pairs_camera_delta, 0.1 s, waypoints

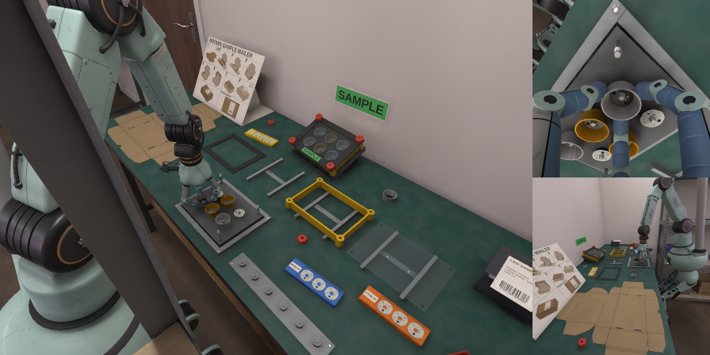R -198 64 932, 4 75 66, 60 -54 58, 34, tips 0 -25 146, 21 12 146, -23 13 146. Base. Camera 694, -4 -76 -65

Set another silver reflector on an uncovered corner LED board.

position x=+0 y=+3 z=+2 grip=-15 thumb thumb_x=+0 thumb_y=+7 thumb_z=-2 index index_x=-10 index_y=-6 index_z=-4 middle middle_x=+9 middle_y=-4 middle_z=-3 | base forward=+0 left=+0 turn_left=+0.0
